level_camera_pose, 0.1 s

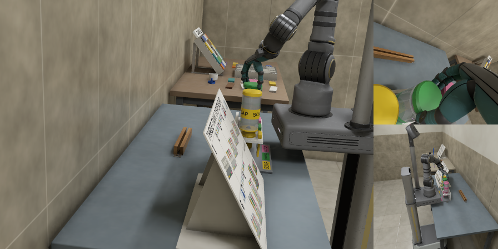R 228 288 1445, 6 99 8, -53 -3 85, 51, tips 13 8 104, 20 72 105, 5 72 105. Base. Camera 539, 2 29 96, 100 -6 0
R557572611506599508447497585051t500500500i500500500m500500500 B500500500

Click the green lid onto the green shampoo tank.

R557573611506599508447497585036t502528494i499486498m500485497
